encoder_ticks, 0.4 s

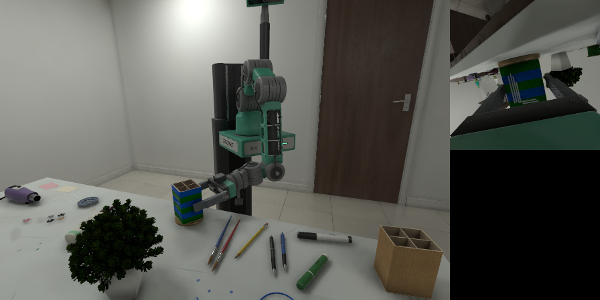R joints 12 44 61 75 83 -21 87, 369 -388 64, 17 -98 -12, 98 17 0, 100. Torso joints 525. Camera 1009 -512 392, -90 35 -25, 37 93 -4
2180,2551,2741,2904,2989,1805,3043,100,525

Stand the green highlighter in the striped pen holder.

2115,2406,2758,3034,2992,1869,3055,100,525
